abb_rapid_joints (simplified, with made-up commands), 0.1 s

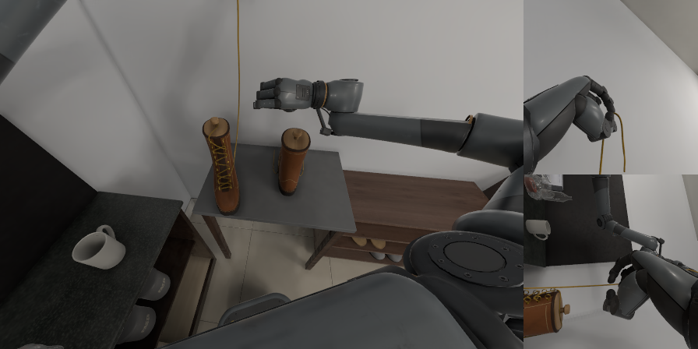R joints 52 91 -64 113 21 43 16, 560 -134 392, 66 66 -37, -43 73 53, 3, tips 17 32 107, 25 60 109, 6 44 75, -13 40 67. L joints 88 49 -43 93 127 -11 10, 580 -117 706, -4 -98 -19, -53 18 -83, 0, tips 17 -39 108, 24 -50 108, 6 -44 65, -13 -42 58. Torso joints 633. Base. Camera 125 -21 629, 62 -17 -76, -27 -96 0
T_ROB_R: MoveAbsJ [52.4,91.3,-63.6,113.2,20.6,42.8,15.7], v10, fine, tool0;
T_ROB_R: g_MoveTo 3.3;
T_ROB_R: Set_thumb [17.1,32.3,107.4];
T_ROB_R: Set_index [25.2,60.2,109.0];
T_ROB_R: Set_middle [5.6,44.0,74.5];
T_ROB_R: Set_ring [-13.1,40.1,66.6];
T_ROB_L: MoveAbsJ [88.4,48.6,-43.2,92.5,127.0,-11.1,9.6], v10, fine, tool0;
T_ROB_L: g_MoveTo 0.0;
T_ROB_L: Set_thumb [17.1,-39.3,107.9];
T_ROB_L: Set_index [24.2,-50.0,108.5];
T_ROB_L: Set_middle [5.6,-44.1,65.5];
T_ROB_L: Set_ring [-13.5,-42.1,57.8];
Set_torso [633.2];
Set_base [0.0,0.0,0.0];

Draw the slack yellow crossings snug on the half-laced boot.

T_ROB_R: MoveAbsJ [52.8,91.3,-63.8,112.8,19.9,42.9,16.5], v20, fine, tool0;
T_ROB_R: g_MoveTo 3.1;
T_ROB_R: Set_thumb [17.1,32.5,107.4];
T_ROB_R: Set_index [25.3,60.7,109.0];
T_ROB_R: Set_middle [5.6,44.1,74.4];
T_ROB_R: Set_ring [-13.3,40.0,66.7];
T_ROB_L: MoveAbsJ [88.4,48.6,-43.2,92.5,127.0,-11.1,9.5], v10, fine, tool0;
T_ROB_L: Set_thumb [18.0,-44.3,105.6];
T_ROB_L: Set_index [24.3,-46.1,105.9];
T_ROB_L: Set_middle [5.6,-44.1,65.4];
T_ROB_L: Set_ring [-13.3,-42.1,57.7];
